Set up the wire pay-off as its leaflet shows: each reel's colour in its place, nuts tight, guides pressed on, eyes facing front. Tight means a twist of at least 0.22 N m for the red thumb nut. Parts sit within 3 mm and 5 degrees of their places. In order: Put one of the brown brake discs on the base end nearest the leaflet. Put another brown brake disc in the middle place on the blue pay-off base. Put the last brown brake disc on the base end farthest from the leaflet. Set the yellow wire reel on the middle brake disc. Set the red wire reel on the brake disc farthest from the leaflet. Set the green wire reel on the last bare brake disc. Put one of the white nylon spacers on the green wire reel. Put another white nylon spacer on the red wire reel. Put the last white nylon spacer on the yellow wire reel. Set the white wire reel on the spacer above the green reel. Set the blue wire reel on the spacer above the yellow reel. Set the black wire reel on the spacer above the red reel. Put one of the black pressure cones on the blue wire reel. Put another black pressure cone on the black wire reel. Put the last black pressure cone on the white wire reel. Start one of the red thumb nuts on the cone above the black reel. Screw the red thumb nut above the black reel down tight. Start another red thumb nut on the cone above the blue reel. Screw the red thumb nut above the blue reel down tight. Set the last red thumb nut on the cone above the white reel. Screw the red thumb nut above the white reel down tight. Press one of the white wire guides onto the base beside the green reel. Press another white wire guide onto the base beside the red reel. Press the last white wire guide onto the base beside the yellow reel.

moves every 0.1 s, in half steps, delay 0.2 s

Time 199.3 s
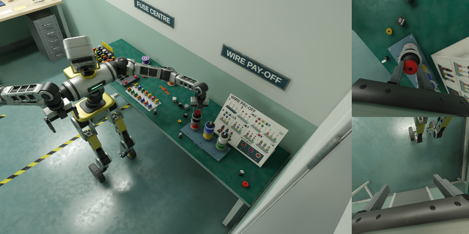C550 R376724420500600500571500570110e307688427 L547787500500600500599499484032e494747548

L498500500502610500500
L498500500500612500500
L500500500500612500500
L500500500500610500500
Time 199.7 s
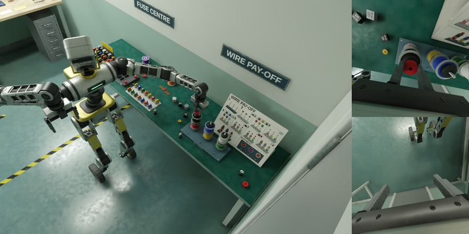C550 R376724420500600500571500570110e307688427 L547787500500600500557500418032e494746548

L500500500500610500500
L500500500500610500500
L500500500500610498500
L500500500500610498500
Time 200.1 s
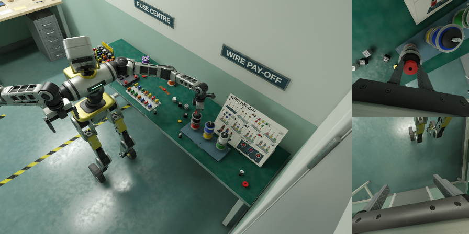C550 R376724420500600500571500570110e307688427 L547788500500600500479500402032e494744549

L500500500500610500500
L500500500500608500500
L500500500500608498500
L500500500500610498500
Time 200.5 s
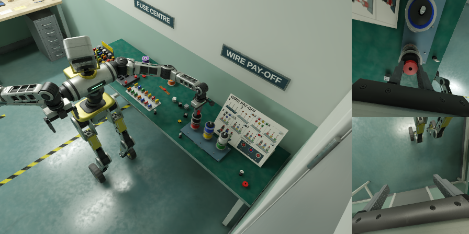C550 R376724420500600500571500570110e307688427 L547788500500600500415500448032e495743549

L500500500500610500500
L500500500500610500500
L498500500500610498500
L498500500500610500500
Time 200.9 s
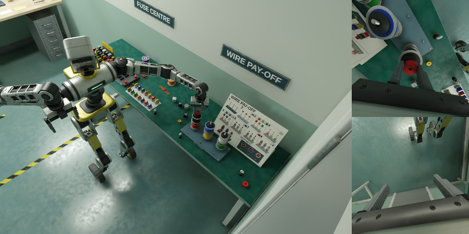C550 R376724420500600500571500570110e307688427 L547788500500600500406500535032e495742549

L498500500500610500500
L498500500500610500500
L498500500500610500500
L498500500500610500500
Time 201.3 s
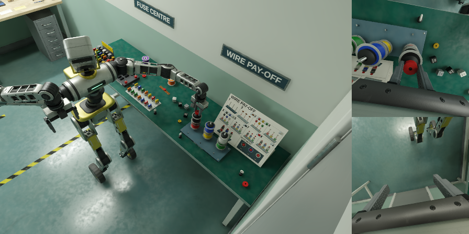C550 R376724420500600500571500570110e307688427 L547788500500600500452500587032e495741550

L498500500500608500500
L498500500500604500500
L498500500500576500500
L498500500500544500513
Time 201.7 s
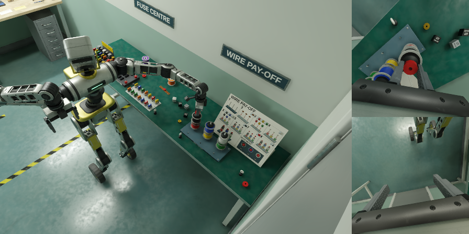C550 R376724420500600500571500570110e307688427 L547788500500600500529500596032e495741550

L498500500500518500500
L498498500
L500498500500500500500
hold
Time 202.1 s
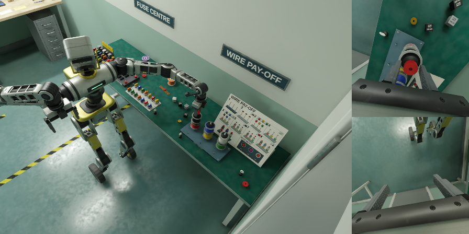C550 R376724420500600500571500570110e307688427 L546788500500600500556500583045e495741550

hold
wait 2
L500500500500454500500
L500500500500408500500
L500500500500390500500
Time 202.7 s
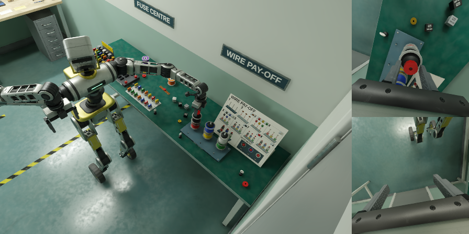C550 R376724420500600500571500570110e307688427 L547787500500600500545500589045e495741550

L500500500500388500500
L500502500500388500500
L500502500500388500500
L502500500498388500500
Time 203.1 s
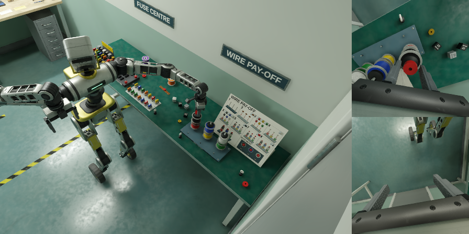C550 R376724420500600500571500570110e307688427 L546788500500600500456500590045e495741550

L500500500498388500500
L500500500500388500500
L500500500500388500500e500512494
L500500500500388500500
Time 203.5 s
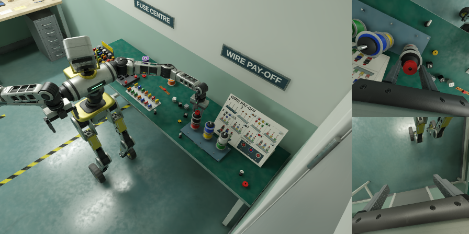C550 R376724420500600500571500570110e307688427 L547788500500600500407500538045e495742550

L500500500500388500500
L500500500500388500500
L500500500500388500500
L500500500500388500500
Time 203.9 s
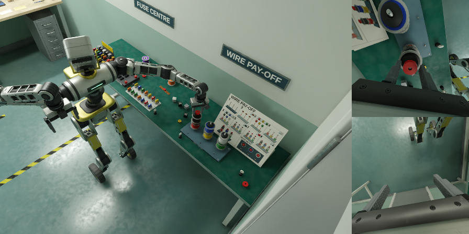C550 R376724420500600500571500570110e307688427 L547787500500600500410500457045e494744549

L500500500500388500500
L500500500500388500500
L500502500500390500500
L500502500500390500500
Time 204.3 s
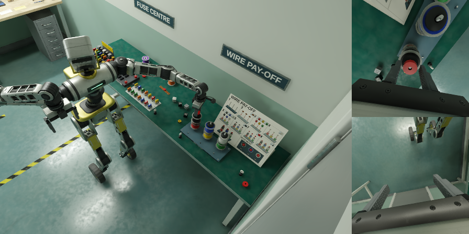C550 R376724420500600500571500570110e307688427 L547787500500600500470500404045e494745548

L500500500500388500500
L500500500500388500500
L500500500500388500500
L500500500500388502500
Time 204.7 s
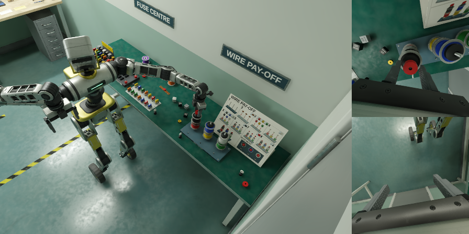C550 R376724420500600500571500570110e307688427 L547788500500600500550500413045e494746548

L500500500500388502500
L500500500500388500500
L500500500500388500500
L500500500500388500500
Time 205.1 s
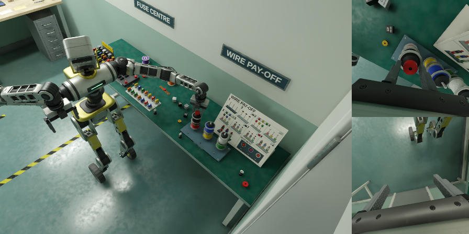C550 R376724420500600500571500570110e307688427 L547788500500600500598500478045e494747547

L500500500500396500500
L500500500500434500500
hold
L500500500500496500500
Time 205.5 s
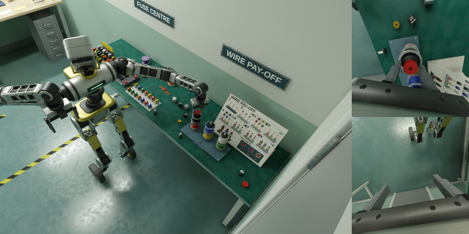C550 R376724420500600500571500570110e307688427 L547788500500600500589500545045e494748547

L500500500500500500460
L500500500500500500460
L500500500500500500460
L500500500500500500490
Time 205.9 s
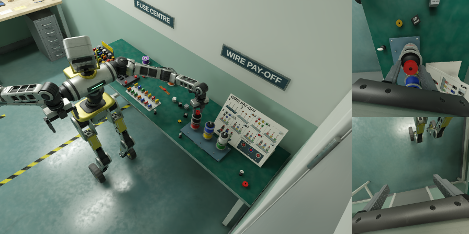C550 R376724420500600500571500570110e307688427 L547788500500600500588500547032e494748547

L500500500500508500490
L500500500500546500490
L500500500500586500500
L500500500500604500500
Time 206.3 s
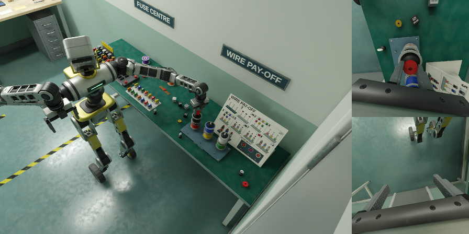C550 R376724420500600500571500570110e307688427 L547788500500600500594500534032e494748547

L500500500500608500500
L500500500500610500500
L500500500500610500500
L500500500500610500500
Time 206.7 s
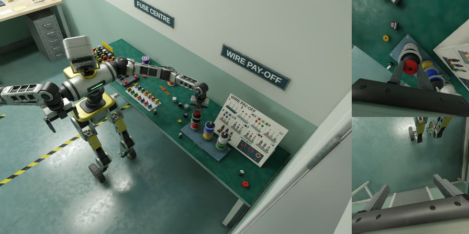C550 R376724420500600500571500570110e307688427 L547788500500600500591500458032e494746547

L500500500500610500500
L500500500500610500500
L500500500500610500500
L500500500500610500500
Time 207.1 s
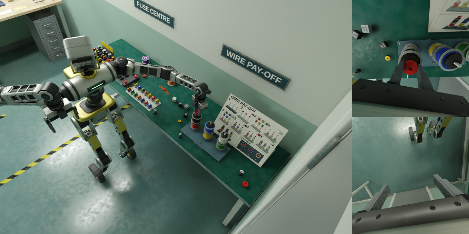C550 R376724420500600500571500570110e307688427 L547788500500600500532500405032e494745548

L500500500498610500500
L500500500498608500500
L500500500498608500500
L500500500498610500500
